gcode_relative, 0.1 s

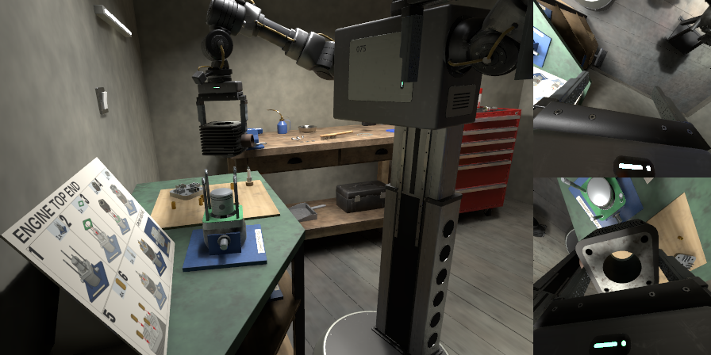R 508 -203 306, 0 0 -100, 71 -71 0, 108. L 486 407 427, 0 0 -100, 0 100 0, 110. Base. Camera 848 605 425, -48 -83 -30, -86 51 -4

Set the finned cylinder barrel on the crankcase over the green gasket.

T1 G91 G1 X12.5 Y18.7 Z1.3 A-0.3 B0.2 C3.3 S89.5
